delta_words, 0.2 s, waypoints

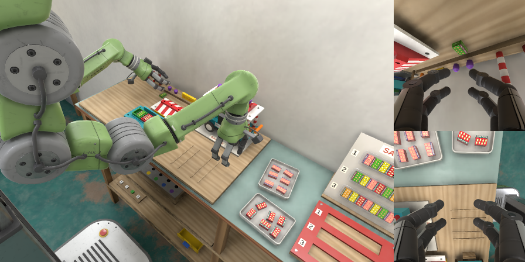R 124 608 539, 0 100 0, -66 0 -75, 50, tips 19 -33 147, 18 33 147, -18 33 147, -18 -33 147. L -122 643 986, 71 67 21, -28 0 96, 31, tips 18 23 147, 18 -23 147, -18 -23 147, -18 24 147. Base. Camera 732, 3 69 72, 100 -4 0

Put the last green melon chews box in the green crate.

R right 0 open 1i500500500m500500500r500500500 L right 1 down 17 away 1 tipaway 0 open 1t500500499i500500500m500499500r500501500 B500500500
